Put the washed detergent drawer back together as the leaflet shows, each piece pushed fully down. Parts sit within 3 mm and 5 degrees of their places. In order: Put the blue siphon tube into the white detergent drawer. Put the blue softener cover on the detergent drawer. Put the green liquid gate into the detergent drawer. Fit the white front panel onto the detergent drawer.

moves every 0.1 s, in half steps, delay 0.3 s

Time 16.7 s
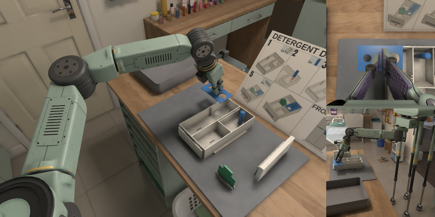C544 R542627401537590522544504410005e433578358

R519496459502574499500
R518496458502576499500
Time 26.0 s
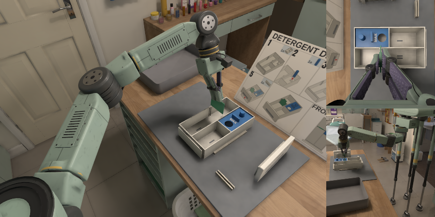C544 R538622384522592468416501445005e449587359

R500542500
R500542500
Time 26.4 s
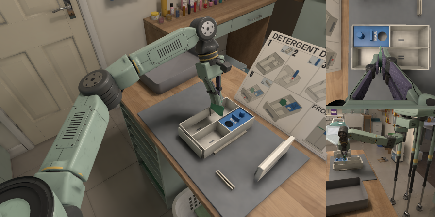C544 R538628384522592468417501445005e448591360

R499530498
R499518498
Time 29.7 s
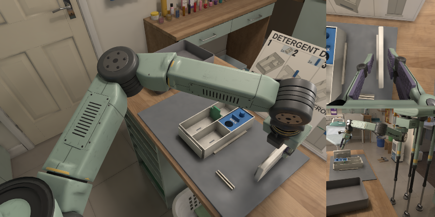C544 R574627333530592524562500422032e471568349

R504534502
R504540502
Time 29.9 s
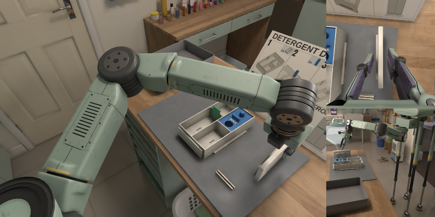C544 R574626333530592524562500422032e471568350

R502536503
R502528503
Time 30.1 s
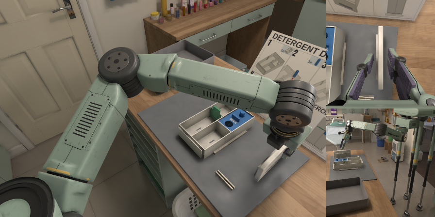C544 R574630333530592524562500421032e471570350

R502524503
R501514502
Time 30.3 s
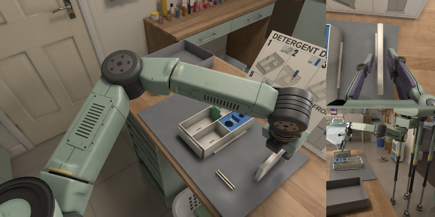C544 R574634333530592524562501421032e472572350

hold
hold
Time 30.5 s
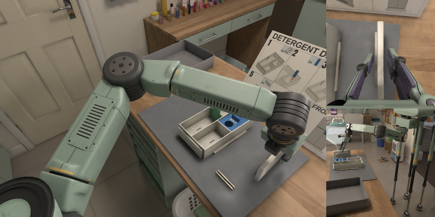C544 R575636333530592524562500421032e472573351

R500498500500500500468
hold
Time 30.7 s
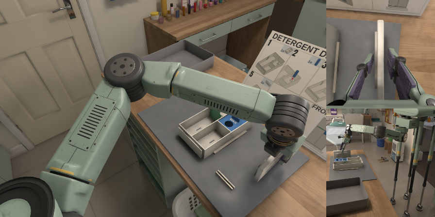C544 R575637334530592524562500421032e472573351

hold
hold
hold
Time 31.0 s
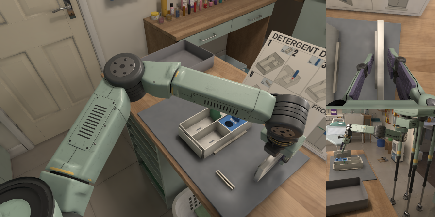C544 R575637333530592524562500421029e472573351

hold
hold
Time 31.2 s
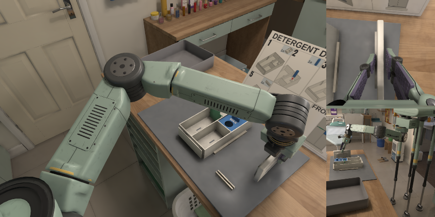C544 R575637334530592524562500421014e472573351

hold
hold
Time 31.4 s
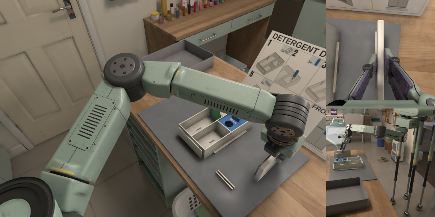C544 R575637333530592524562500421014e472573351

hold
R500480500500504500500
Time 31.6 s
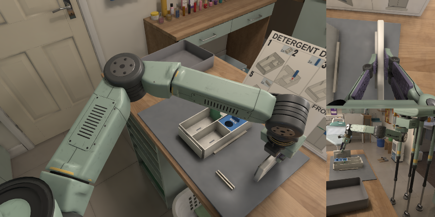C544 R575637333530592524562500421013e472573351

R496458501500512500500
R478438507500528500500
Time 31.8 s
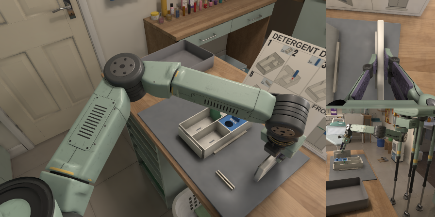C544 R575637334530592524562500421013e472573351

R457428514500544500500
R431436522500558500500
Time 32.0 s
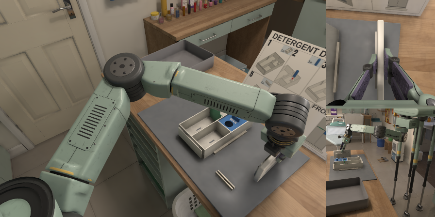C544 R575634334531592524560500420013e471572351

R416454526498568501500
R408474529498572501500
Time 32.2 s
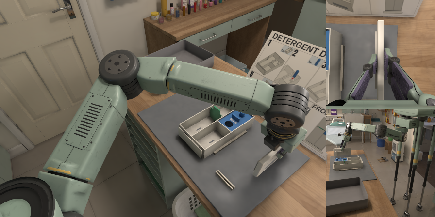C544 R572627334533592520550501414013e464570352

R406484529498574501500
R407490528498572501500
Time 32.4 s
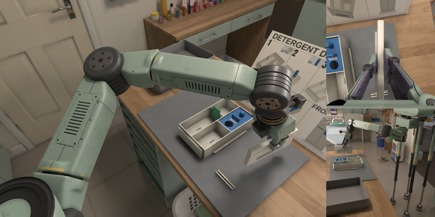C544 R564621337537592513530501405013e452571355

R404494527498572501500
R403496529498572501500
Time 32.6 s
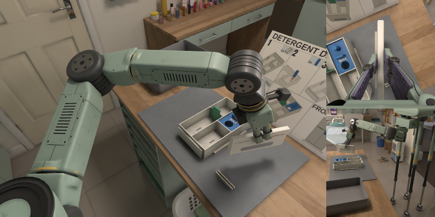C544 R554618340539592502504501400013e440576358

R403498529498572501500
R400500531498572501500
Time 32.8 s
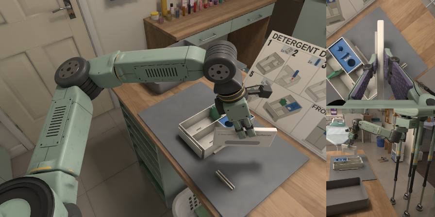C544 R544617343538592492478500402013e431582359

R400502531500568503500
R407506528500558503500
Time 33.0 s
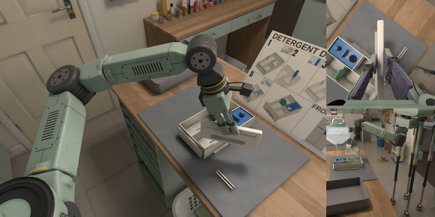C544 R534617346535592482454500411013e425587359

R423510523500544503500
R448518515500524500500
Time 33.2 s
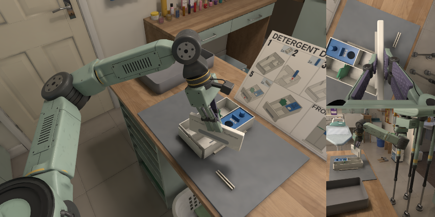C544 R524617349529592474433500425013e420591358

R471520508
R487514503
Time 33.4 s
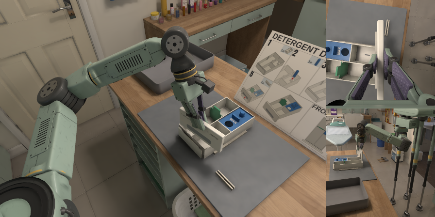C544 R515617352523592469420500440013e416594357

R497506502500500503500
hold
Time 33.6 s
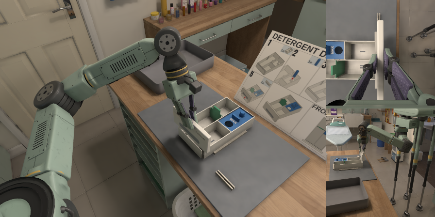C544 R510619353522592468416500445013e413596357

hold
R500516500
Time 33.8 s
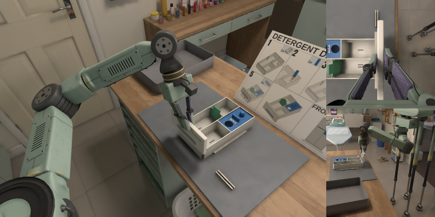C544 R509621353521592468416500445013e413596357

R500532500
R500540500
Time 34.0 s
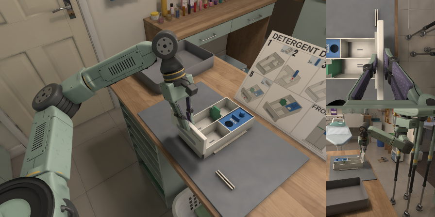C544 R509621354521592467416499445013e414596357

R500540500
R500542500
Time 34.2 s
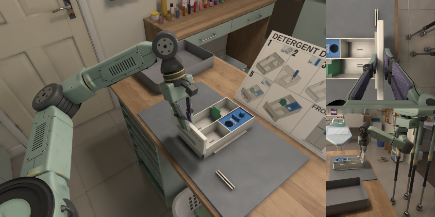C544 R509623353520592467416499445013e413598356

R500542500
R500536500
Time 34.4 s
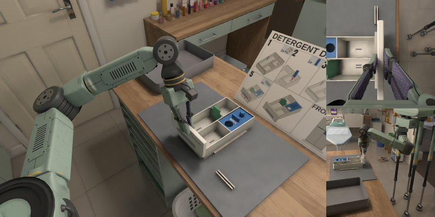C544 R509627354521592467416499445013e412600356

R500530500
hold
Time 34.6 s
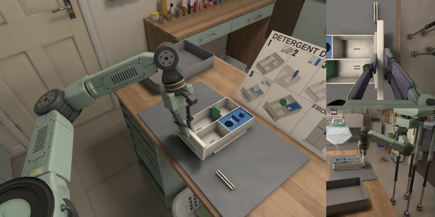C544 R509632354521592467416499445013e412603356

R500506500
hold
